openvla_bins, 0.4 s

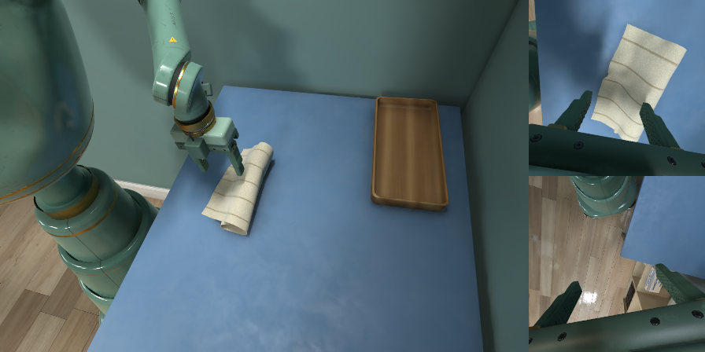R -362 166 339, 11 59 80, 97 -25 6, 110. L -89 -19 679, 22 61 76, 93 10 -35, 72. Base. Camera 593, -11 -59 -80

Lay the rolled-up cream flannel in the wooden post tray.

128 128 128 128 128 128 255 154 128 117 129 126 129 167 128 128 128
